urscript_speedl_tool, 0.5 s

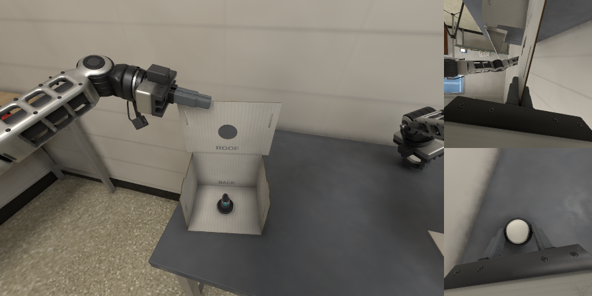R 664 433 453, 56 82 11, 20 -1 -98, 54. L -36 169 355, 97 24 -4, 6 -9 99, 1. Base. Head -17 40. Camera 466, 0 64 77, 100 0 0

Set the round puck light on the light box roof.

speedl(in_tool([-0.071, 0.034, -0.191, -0.01, -0.53, -0.03]), a=5) # right
rq_move(153) # right
speedl(in_tool([0.020, -0.108, 0.005, -0.16, 0.01, 0.68]), a=5) # left
rq_move(255) # left
set_base([0.000, 0.000, 0.000])
set_head([0.00, 0.00])
